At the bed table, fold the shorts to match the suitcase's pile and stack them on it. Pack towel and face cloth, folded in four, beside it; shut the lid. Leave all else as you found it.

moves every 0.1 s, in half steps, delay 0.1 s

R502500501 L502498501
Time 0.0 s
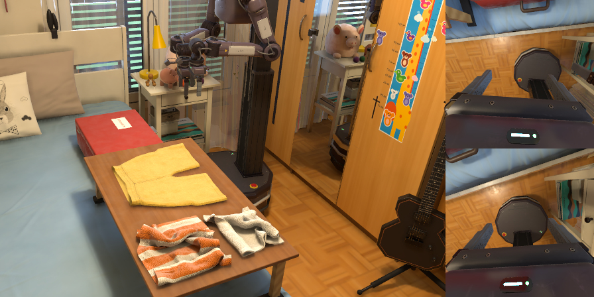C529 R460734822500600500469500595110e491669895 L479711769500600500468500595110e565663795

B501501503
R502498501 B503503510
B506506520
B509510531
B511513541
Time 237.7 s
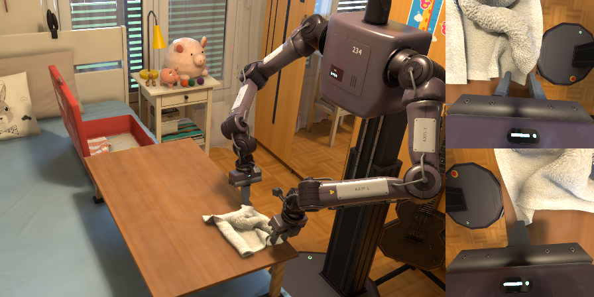C529 R536743590510598481412499452000e539653674 L560742542484595527588501548034e641656504

R501508516
L502504501
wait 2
L503502500
hold
L502504501500500497493
hold
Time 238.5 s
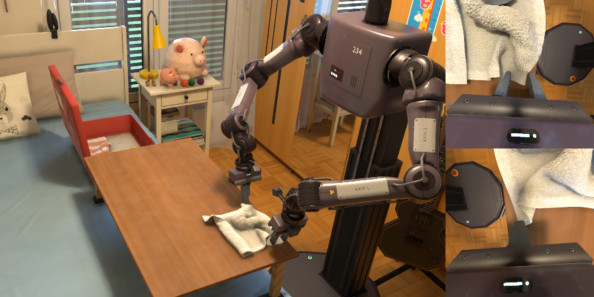C529 R536743591510598481412499452000e539653675 L560743542484595527588501548034e641656504

hold
hold
hold
hold
L503504502500500500496
hold
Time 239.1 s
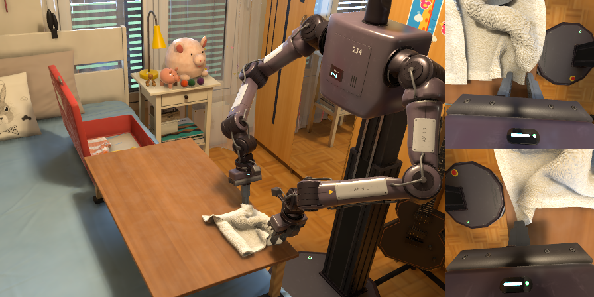C529 R536743591510598481412499452000e539653675 L560743542485595527588501548024e640656504

hold
hold
L506504502501500498494
hold
hold
L503506502
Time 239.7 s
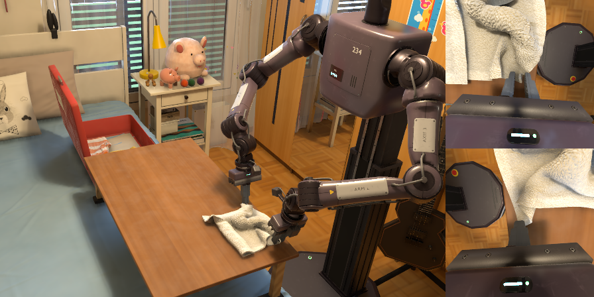C529 R536743591510598481412499452000e539653675 L560743542484595527588501548018e640656504

L503506502500500497495
L506504502
hold
hold
L505506503501500498496
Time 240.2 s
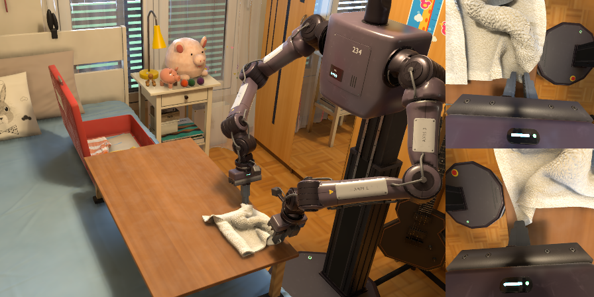C529 R536743591510598481412499452000e539653675 L560743542485595527588501548013e640656504

hold
hold
hold
L504506501500500500497
hold
L506506502500500497503
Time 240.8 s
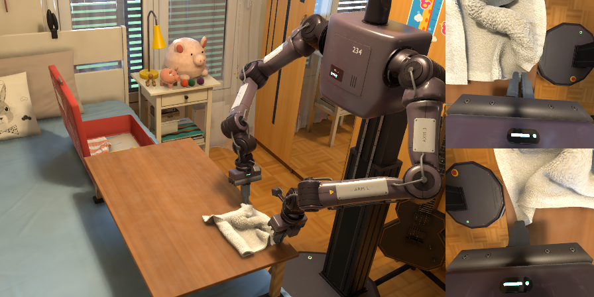C529 R536743591510598481412499452000e539653675 L560743542484595527588501548005e640656504

hold
L506504502501500498495
hold
L504506501
hold
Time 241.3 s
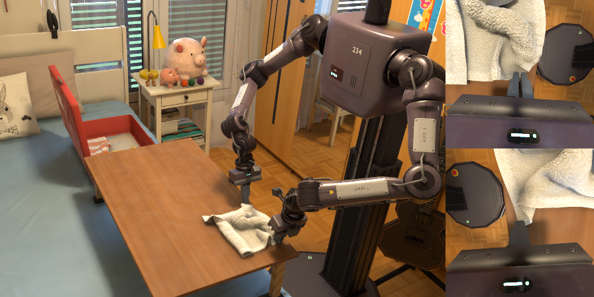C529 R536743591510598481412499452000e539653675 L560743542484595527588500548003e640656504

hold
L503506502498500499500
hold
hold
L504504501
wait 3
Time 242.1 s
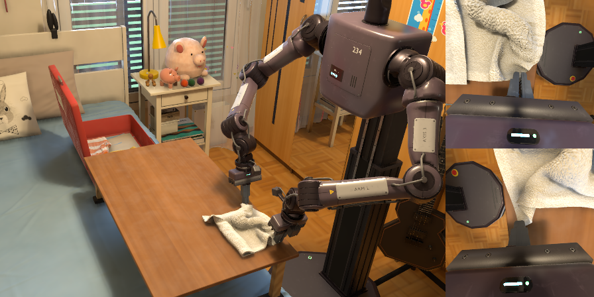C529 R536743591510598481412499452000e539653675 L560742542485595527588501548003e640656504

hold
R501506506
R501502506
R501496506502498501500
R502496501503490507500
R501498496502480511500
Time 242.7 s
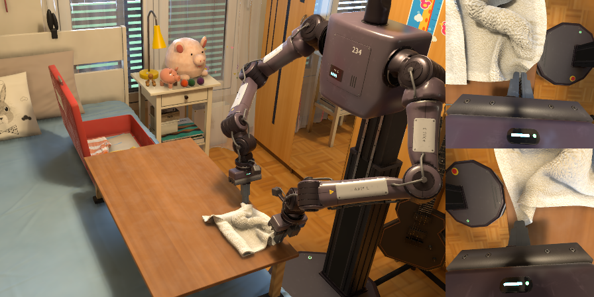C529 R535742592509598482413499450000e539652676 L560742542485595527588501548003e640656504

R501498491500474514500
R501498488500472514500
R501498491501474516500
R499500494501476516500
R501504498500484510500
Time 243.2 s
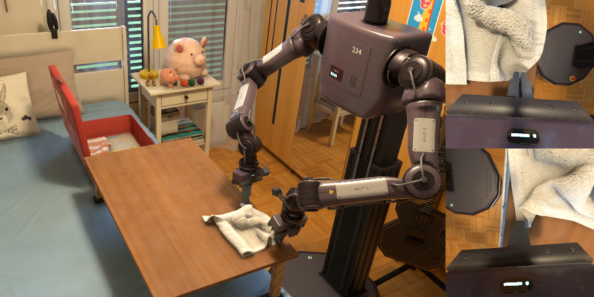C529 R536742589500599484428489431000e538652673 L560742542485595527588501548003e640656504

R501506498
R502510501
R502510501
R502510501
R502510501501500498510 L502506501
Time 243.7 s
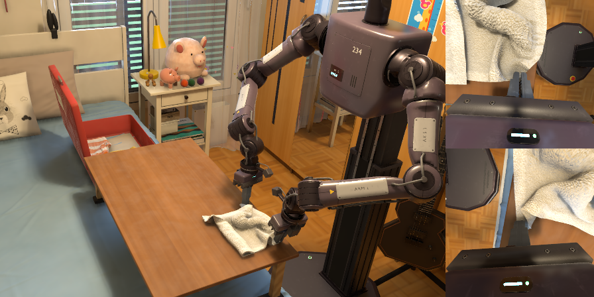C529 R535743589497599484432486428000e538652673 L560742542485595527588501548003e640656504

R500510500501500498508
R498510499498502499513
R498508496498502499500
R500510500501500498510
R497510498
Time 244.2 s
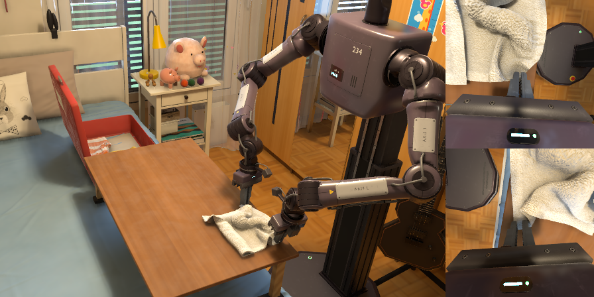C529 R535743588498599484432486428010e537652673 L560743542485595527588500548003e640656504

R498510496501500498509
R498510496
R497510498500500500507
R496508495
R497510498500500500506
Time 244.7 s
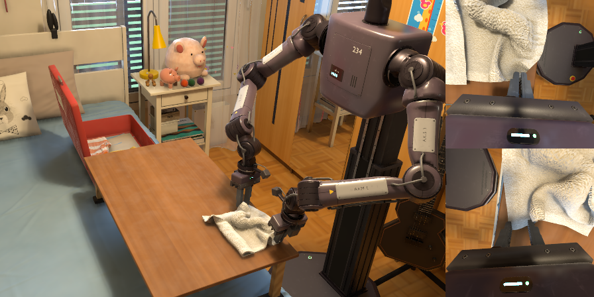C529 R533742586498599484432487428031e537652670 L560743542485595527588501548003e640656504

R495510497
R500510500
R500510500498502499500
hold
hold
